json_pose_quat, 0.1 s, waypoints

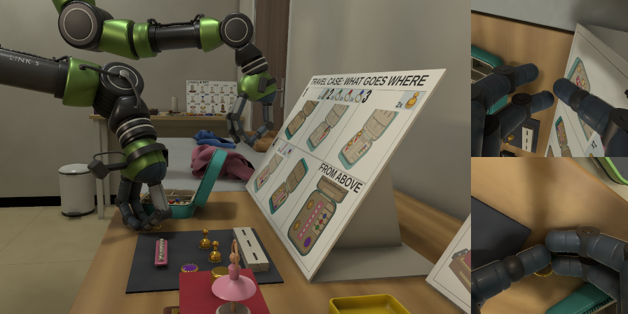R 449 -78 800, 0 0 -100, -79 62 0, 0, tips 0 -8 128, 12 6 129, -12 8 131. L 606 166 924, -17 -24 -96, 94 26 -23, 5, tips 0 12 145, 12 -18 147, -12 -2 143. Base. Camera 633 -632 1040, -6 98 -20, 100 7 3
{"right": {"position": [0.449, -0.078, 0.800], "rotation": [0.002, 0.437, -0.899, 0.000], "gripper": 0.000, "thumb": [0.000, -0.008, 0.128], "index": [0.012, 0.006, 0.129], "middle": [-0.012, 0.008, 0.131]}, "left": {"position": [0.606, 0.166, 0.924], "rotation": [0.003, 0.590, 0.793, -0.148], "gripper": 0.005, "thumb": [0.000, 0.012, 0.145], "index": [0.012, -0.018, 0.147], "middle": [-0.012, -0.002, 0.143]}, "base": [0.000, 0.000, 0.000]}

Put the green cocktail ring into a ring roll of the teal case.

{"right": {"position": [0.449, -0.077, 0.809], "thumb": [0.000, -0.007, 0.128], "index": [0.012, 0.006, 0.130], "middle": [-0.012, 0.004, 0.129]}, "left": {"rotation": [0.005, 0.586, 0.798, -0.145], "middle": [-0.012, -0.003, 0.143]}}
